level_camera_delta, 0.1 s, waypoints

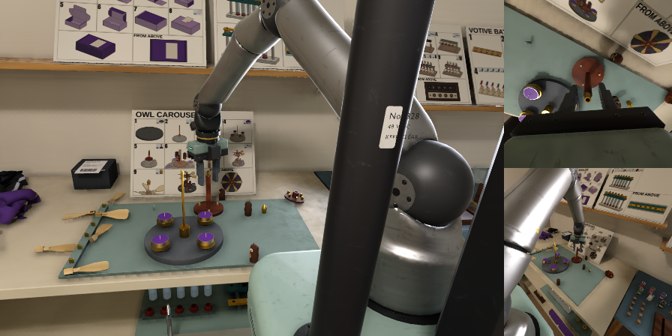R -115 383 872, 0 100 0, 77 0 64, 40. Camera 1295, 1 36 93, 100 -4 0

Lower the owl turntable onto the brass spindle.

R500503500500500500500
